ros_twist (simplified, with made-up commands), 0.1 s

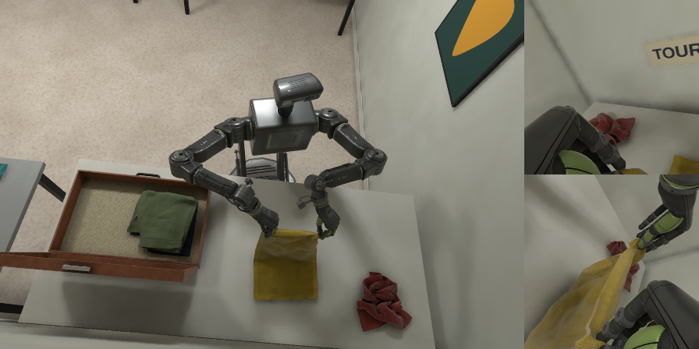R 518 -171 297, 35 -10 -93, 22 97 -2, 0, tips 15 40 124, 22 54 127, 5 46 121, -12 47 122, -27 49 110. L 575 45 299, 35 -10 -93, -80 -55 -24, 0, tips 14 -39 125, 20 -54 126, 1 -50 126, -12 -47 122, -28 -49 109. Base. Camera 841 -372 1516, -41 17 -90, 18 98 10

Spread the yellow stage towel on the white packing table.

right_twist: {linear: {x: -0.039, y: 0.012, z: 0.021}, angular: {x: -0.01, y: -0.05, z: 0.00}}
right_gripper: {position: 0.000}
right_thumb: {thumb_x: 0.000, thumb_y: 0.000, thumb_z: 0.000}
right_index: {index_x: 0.000, index_y: 0.000, index_z: 0.000}
right_middle: {middle_x: 0.000, middle_y: 0.000, middle_z: 0.000}
right_ring: {ring_x: 0.000, ring_y: 0.000, ring_z: 0.000}
right_little: {little_x: 0.000, little_y: 0.000, little_z: 0.000}
left_twist: {linear: {x: -0.039, y: 0.012, z: 0.020}, angular: {x: -0.01, y: -0.05, z: 0.00}}
left_gripper: {position: 0.000}
left_thumb: {thumb_x: 0.000, thumb_y: 0.000, thumb_z: 0.000}
left_index: {index_x: 0.000, index_y: 0.000, index_z: 0.000}
left_middle: {middle_x: 0.000, middle_y: 0.000, middle_z: 0.000}
left_ring: {ring_x: 0.000, ring_y: 0.000, ring_z: 0.000}
left_little: {little_x: 0.000, little_y: 0.000, little_z: 0.000}
cmd_vel: {linear: {x: -0.208, y: 0.055}, angular: {z: -0.01}}
